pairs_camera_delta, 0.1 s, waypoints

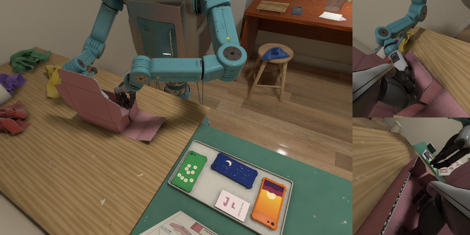R -324 -26 926, -1 75 66, 82 39 -42, 39, tips 15 9 115, 15 84 116, 6 43 74. L -190 -50 820, 4 70 72, 92 26 -31, 0, tips 15 -42 124, 22 -52 125, 4 -50 125. Base. Camera 664, -6 -66 -75

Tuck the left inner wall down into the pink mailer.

R: position x=+1 y=+8 z=+13 rotation rx=+0.8 ry=-0.1 rz=-0.1 grip=-1 thumb thumb_x=+1 thumb_y=+1 thumb_z=+1 index index_x=+1 index_y=+1 index_z=+0 middle middle_x=+0 middle_y=+0 middle_z=-1 | L: position x=+1 y=+2 z=-1 rotation rx=+0.1 ry=+0.1 rz=-0.1 thumb thumb_x=+0 thumb_y=-2 thumb_z=+0 index index_x=-1 index_y=+2 index_z=+0 middle middle_x=+0 middle_y=+1 middle_z=+0 | base forward=+0 left=+0 turn_left=+0.0
